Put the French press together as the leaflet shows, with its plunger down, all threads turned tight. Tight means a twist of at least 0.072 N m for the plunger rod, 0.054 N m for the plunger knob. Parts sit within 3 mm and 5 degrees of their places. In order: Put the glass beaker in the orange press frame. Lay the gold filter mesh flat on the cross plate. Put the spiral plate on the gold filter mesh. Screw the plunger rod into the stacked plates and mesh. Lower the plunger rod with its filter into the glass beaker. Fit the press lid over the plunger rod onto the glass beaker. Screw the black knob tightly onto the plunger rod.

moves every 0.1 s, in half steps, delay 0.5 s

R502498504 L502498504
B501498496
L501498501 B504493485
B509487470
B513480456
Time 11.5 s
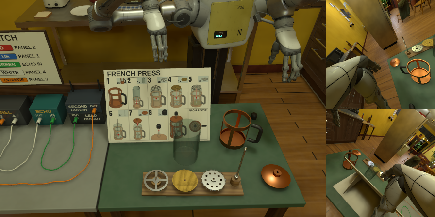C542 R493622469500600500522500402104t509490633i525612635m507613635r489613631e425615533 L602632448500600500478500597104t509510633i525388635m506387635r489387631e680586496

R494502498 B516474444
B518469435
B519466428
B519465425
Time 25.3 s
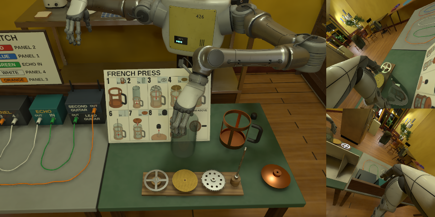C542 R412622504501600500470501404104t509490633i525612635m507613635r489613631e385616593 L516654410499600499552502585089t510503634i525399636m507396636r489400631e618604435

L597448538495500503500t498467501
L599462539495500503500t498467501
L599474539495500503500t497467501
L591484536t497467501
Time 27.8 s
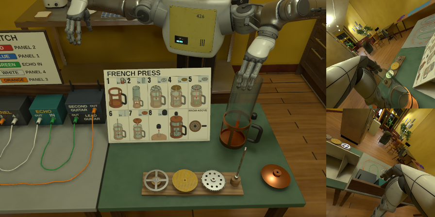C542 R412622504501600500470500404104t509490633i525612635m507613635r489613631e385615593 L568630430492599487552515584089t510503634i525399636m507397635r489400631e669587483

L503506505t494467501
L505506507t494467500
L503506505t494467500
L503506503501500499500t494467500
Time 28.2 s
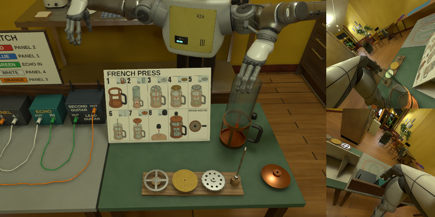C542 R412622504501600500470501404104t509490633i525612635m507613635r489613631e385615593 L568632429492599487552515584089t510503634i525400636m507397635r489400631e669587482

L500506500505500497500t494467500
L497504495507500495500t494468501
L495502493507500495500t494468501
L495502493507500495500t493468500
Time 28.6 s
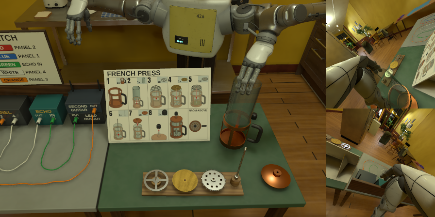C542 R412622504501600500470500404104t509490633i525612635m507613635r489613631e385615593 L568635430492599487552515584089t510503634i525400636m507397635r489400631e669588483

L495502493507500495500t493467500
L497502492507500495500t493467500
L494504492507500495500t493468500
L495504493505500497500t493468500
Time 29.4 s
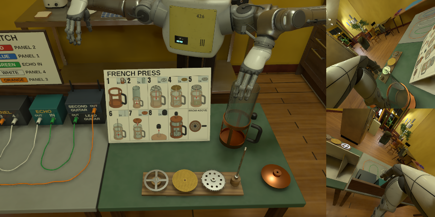C542 R412622504500600500470500404104t509490633i525612635m507613635r489613631e385615593 L567637427498600496553505585089t510503634i525400636m507397635r489400631e665591474

Lt493468500
Lt492468500
L501508501t492468500e499498499
L501534501t492468500e500504497
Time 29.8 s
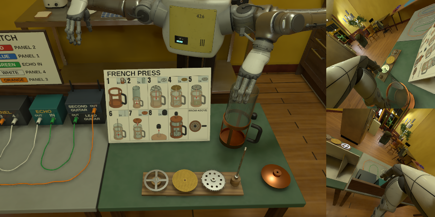C542 R412622504500600500470500404104t509490633i525612635m507613635r489613631e385615593 L566639426500600500553500585089t510503634i525400636m507397635r489400631e663592471

L501558501t492468500e498514493
L501572501t492468500
L501572501t492468500
L500562503t492468500
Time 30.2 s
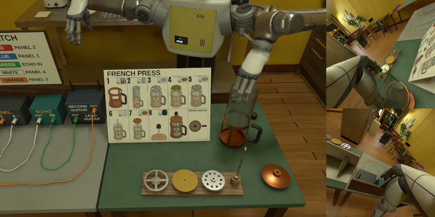C542 R412622504501600500470500404104t509490633i525612635m507613635r489613631e385615593 L566639426500600500553500585089t510503634i525400636m507397635r489400631e663592471

L500550503t492468500
L503536503t492468500
L503522503t492468500
Lt492468500
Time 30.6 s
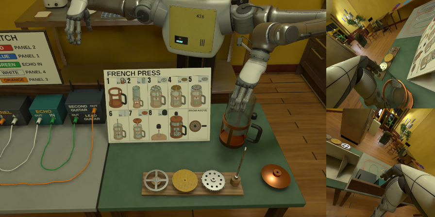C542 R412622504501600500470500404104t509490633i525612635m507613635r489613631e385615593 L566652426500600500553500585089t510503634i525400636m507397635r489401631e663595469

L501500501500500500500t492468500
Lt492468500
Lt491468500
Lt491468500
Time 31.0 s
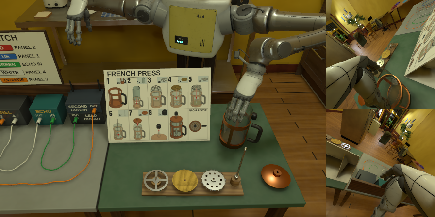C542 R412622504501600500470500404104t509490633i525612635m507613635r489613631e385615593 L566662426500600500553500585089t510503634i525400636m507397635r489401631e663598468

L501498501t491468500i498517501
L501504501t491468500
L501506501t491468500m500513500
L500506503t491468500
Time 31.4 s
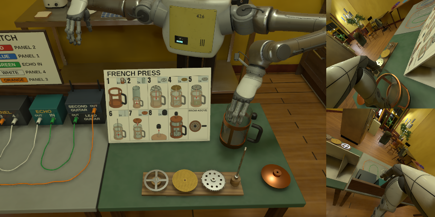C542 R412622504501600500470500404104t509490633i525612635m507613635r489613631e385615593 L566663426500600500553500585089t510504634i525400636m507397635r489401631e663599468

L500504503t495482501i499509501m500507500r501504500
Lt499498500i500501500m500501500r500501500
Lt500500501i500499500m500499500r500499500
Lt500500501i500499500m500499500
Li500499500m500499500r500498500
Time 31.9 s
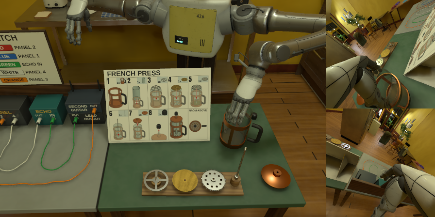C542 R412622504501600500470500404104t509490633i525612635m507613635r489613631e385615593 L566664426500600500553500585089t510504634i525400637m507397635r489401631e663600468

Lt500498501i500499501m500499500
Lt500501500i500496500m500495500r500495500
Li499493499m499491500r500492500
Li499492498m499494500r500491500
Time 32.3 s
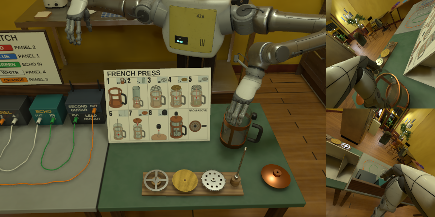C542 R412622504501600500470500404104t509490633i525612635m507613635r489613631e385615593 L566665426500600500553500585093t509507633i525399637m507397635r489400631e663600468

Li499494498r500493500
L501486501i500498499
L499462499
L485450484499498501500
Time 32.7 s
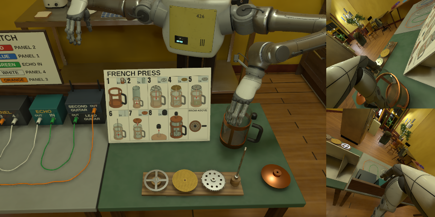C542 R412622504501600500470500404104t509490633i525612635m507613635r489613631e385615593 L566665426500600500553500585102t509511633i525394636m507391636r489394632e663600468

L458464457499494501500
L435484434500492500500t500499500e433518422
L424496422500490500500
L424498422499490501500
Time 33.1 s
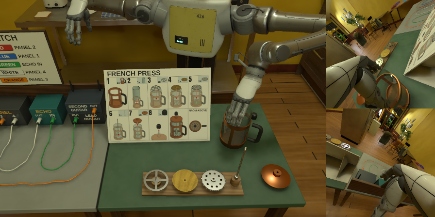C542 R412622504501600500470501404104t509490633i525612635m507613635r489613631e385615593 L566663426500600500553500585104t509510633i525389635m506388636r489388632e663599468

L425500425497490500500
L426504427497490500500
L425512425496488502500
L427526425496488502500
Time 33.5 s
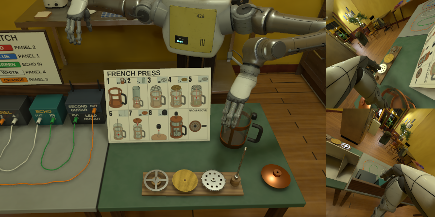C542 R412622504500600500470500404104t509490633i525612635m507613635r489613631e385615593 L554657413500600500548500588104t509509633i525389635m506388636r489388632e651601455

L430538428496490502500
L436548433497490500500
L443556441497490500500
L452558449496490502500
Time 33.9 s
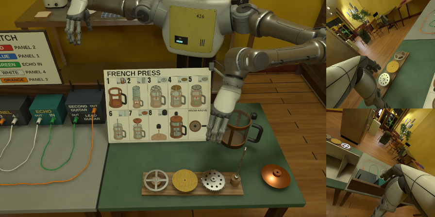C542 R412622504500600500470500404104t509490633i525612635m507613635r489613631e385615593 L540658399500600500542500591104t509509633i525389635m506388636r489388632e638605444

L461554457496492502500
L468546464496494502500
L473538470497494500500
L483526480
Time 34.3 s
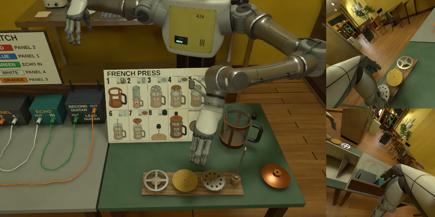C542 R412622504500600500470500404104t509490633i525612635m507613635r489613631e385615593 L525666384500600500535500594104t509509633i525389635m506388636r489388632e620611435

L492512491
L501502499
hold
L504498501499500501500
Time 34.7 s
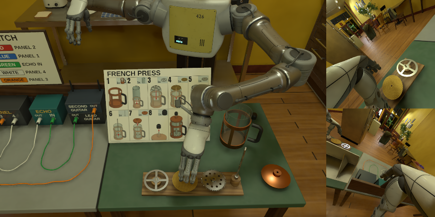C542 R412622504501600500470500404104t509490633i525612635m507613635r489613631e385615593 L516677376500600499530501595104t509509633i525389635m506388636r489388632e607618432

hold
hold
hold
Lr499507501
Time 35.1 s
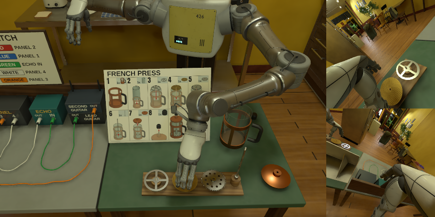C542 R412622504501600500470500404104t509490633i525612635m507613635r489613631e385615593 L514679373500600498529502596104t509509633i525389635m506388636r489388632e603620431

Lt500501500i501499500r498535496
Lr499560474
Lm500499500r501558447
Lr502533446
hold
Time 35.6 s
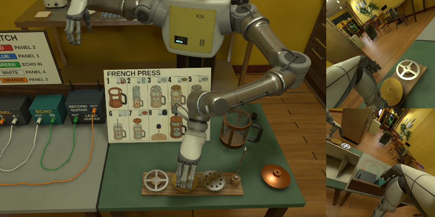C542 R412622504501600500470500404104t509490633i525612635m507613635r489613631e385615593 L514680373499600498529502596104t509509633i525389635m506388636r489389632e604620431

hold
Lr500500497
L501508501t500497501i500503501m500503500
L501530501t500495501i500504501m500502500r500499498
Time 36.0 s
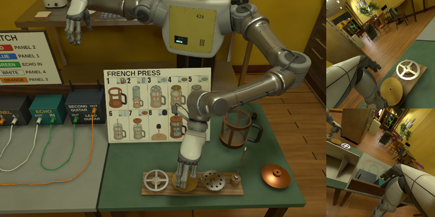C542 R412622504501600500470500404104t509490633i525612635m507613635r489613631e385615593 L514680373499600498529502596104t509510633i526387635m506388636r488454593e604620431

L503548503t500498501i500502501m500501500r500499499
L503556503t500499500
L503552503t500501500m500501500
L503542500
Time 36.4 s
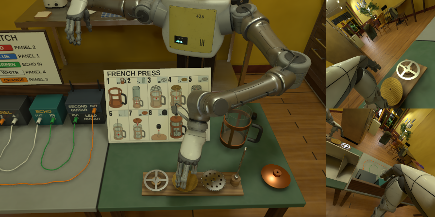C542 R412622504501600500470500404104t509490633i525612635m507613635r489613631e385615593 L514680373499600498529502596104t509510633i526388635m506387636r489457572e604620431

L503530500
hold
hold
L503498503
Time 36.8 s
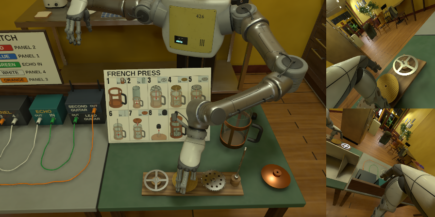C542 R412622504501600500470501404104t509490633i525612635m507613635r489613631e385615593 L514691373500600498529502596101t509507634i526390636m506389636r489456571e603626431

Lt500498500i500501500m500503500
Lt501495500i500504500m500506500
Lt501492500i500507500m500509500
Lt501491500i500509500m501505500
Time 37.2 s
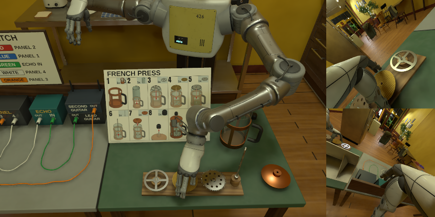C542 R412622504501600500470500404104t509490633i525612635m507613635r489613631e385616593 L514695373499600498529502596101t509507634i526390636m506390635r489456571e602628431

Lt500497500i500503500m501505500
Lt500502500i500503500m500504500
Lt500498500i500499500m500501500
Lr500500498
hold
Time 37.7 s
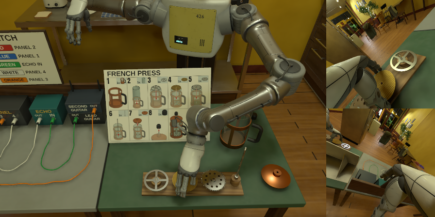C542 R412622504501600500470500404104t509490633i525612635m507613635r489613631e385615593 L514695373499600498529502596085t510499634i526398636m506398635r489456571e602628431

Lr500500497
Li500501500m500502500
hold
hold
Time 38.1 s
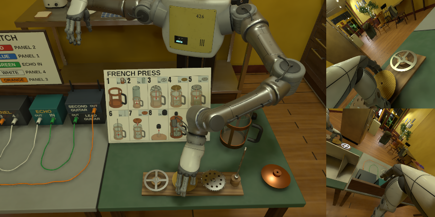C542 R412622504501600500470500404104t509490633i525612635m507613635r489613631e385615593 L514695373499600498529502596085t510500634i526399636m507399635r489456571e602628431

Lt500497500
Lr500500499
Li500501500
Lt500496501m500503500
Li500502500
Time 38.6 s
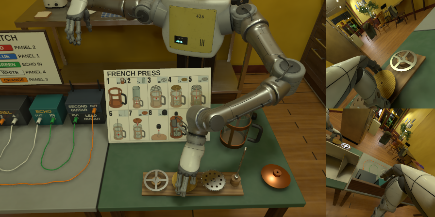C542 R412622504501600500470500404104t509490633i525612635m507613635r489613631e385615593 L514695373499600498529502596084t511499634i526398636m507398635r489456568e602628431

hold
hold
hold
L493472502
L479448503
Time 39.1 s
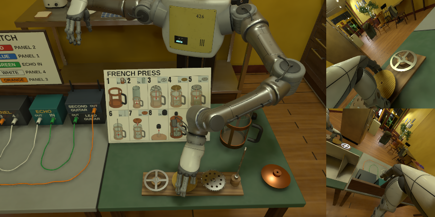C542 R412622504501600500470500404104t509490633i525612635m507613635r489613631e385615593 L514695373499600498529502596084t511498634i526398636m507398635r489456567e602628431

L448444502
L422458503
L415468502
L426476502
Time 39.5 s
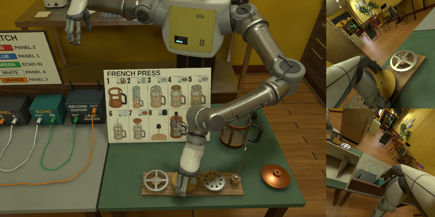C542 R412622504501600500470500404104t509490633i525612635m507613635r489613631e385615593 L514695373499600498529502596084t511498634i526399636m507399635r489456567e602628431

L442484502
L459490501
L476496503
L490496502
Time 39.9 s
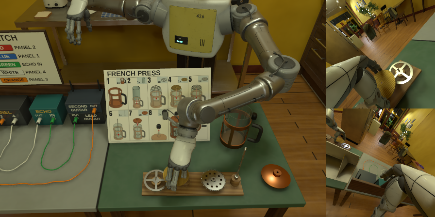C542 R412622504500600500470500404104t509490633i525612635m507613635r489613631e385616593 L504686374499600498529502596084t511498634i526399636m507399635r489456567e593623430

hold
hold
hold
L503512500t500495500r500499499
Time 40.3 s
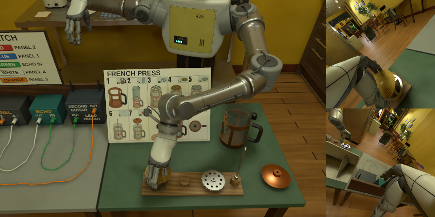C542 R412622504501600500470501404104t509490633i525612635m507613635r489613631e385615593 L491682373500600498529502596084t511498634i526399636m507399635r489456567e581622430

L503526500t500495500m500503500
L503532500t500495500r500499498
L501528501t500495500
L503522503t500495500
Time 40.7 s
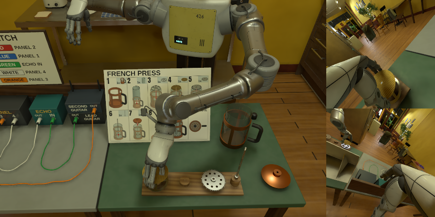C542 R412622504501600500470500404104t509490633i525612635m507613635r489613631e385615593 L489682374499600498529502596083t511498634i526399636m507399635r489456567e579622430

L503516503
hold
Lt500495500i499504500m500503500
Lt500496500m500503500
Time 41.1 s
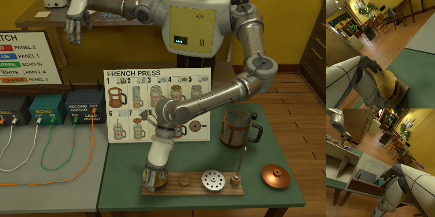C542 R412622504501600500470500404104t509490633i525612635m507613635r489613631e385615593 L489687373499600498529502596083t511498634i526399636m507399635r489455565e578624430

Lt500495500i500505500
L503496503t500495501i500504501
L503484503t500496501
L501470501t500497501i500503501m500499500r500500501
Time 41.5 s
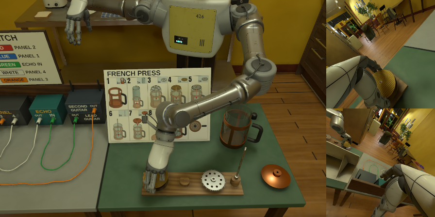C542 R412622504501600500470500404104t509490633i525612635m507613635r489613631e385615593 L489691373500600498529502596080t511496634i526399635m507401635r489455565e578626431

L501464501t500497500r500501501
L503470503t500497500m500500499
L503480503t500497500i499503500m500501500r500501501
L503488500t500497500
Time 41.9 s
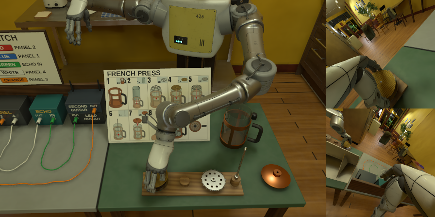C542 R412622504501600500470501404104t509490633i525612635m507613635r489613631e385615593 L489690373499600498529502596079t511496634i526399636m507403635r489455565e578625431

Lt500497500r500500501
Lt500497500
L503498503t500497500
hold
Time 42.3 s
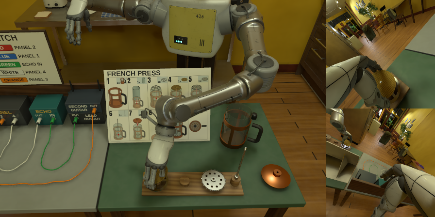C542 R412622504501600500470500404104t509490633i525612635m507613635r489613631e385615593 L489684373499600498529502596080t511497634i526399636m507403635r489456566e579623430

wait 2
L503512503
L503524503
L503530503
L504528501
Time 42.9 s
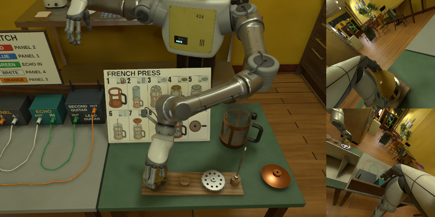C542 R412622504501600500470500404104t509490633i525612635m507613635r489613631e385615593 L489683373499600498529502596080t511497634i526399635m507403635r489456567e579622430

L503522503t499497500
L501514501t499497500
Lt499497500i500502500
Lt499497500
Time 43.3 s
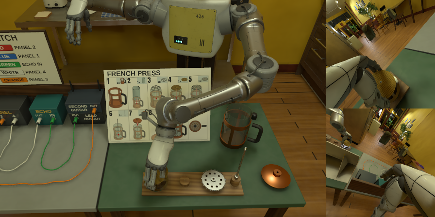C542 R412622504501600500470500404104t509490633i525612635m507613635r489613631e385615593 L489688373500600498529502596080t511497634i526399635m507403635r489456567e579624430

L503498503t499496500i500503500m500501500
Lt499496500
L504496501t499497500i500502500r500500501
L503482500t499498500
